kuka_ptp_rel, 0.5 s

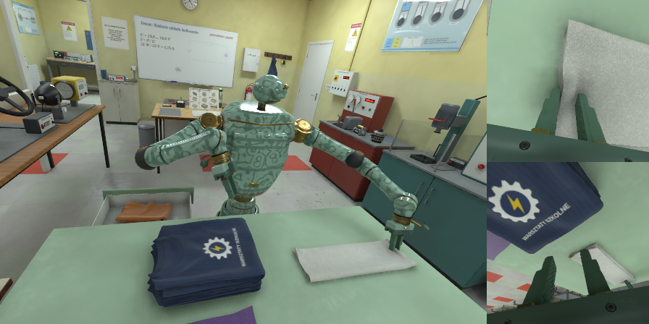R joints 62 57 -39 138 -137 108 154, 419 -185 1020, 34 36 -87, -85 52 -12, 33. L joints 70 57 -74 49 -106 69 -33, 571 548 798, 27 -8 -96, -1 -100 9, 21. Torso joints 290. Base. Camera 1073 -376 1459, -87 28 -41, 25 96 13

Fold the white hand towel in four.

L: PTP_REL {A1 -0.35, A2 0.63, A3 -0.07, A4 2.19, A5 -0.64, A6 -0.82, A7 2.25}
L: GRIP(7.0)
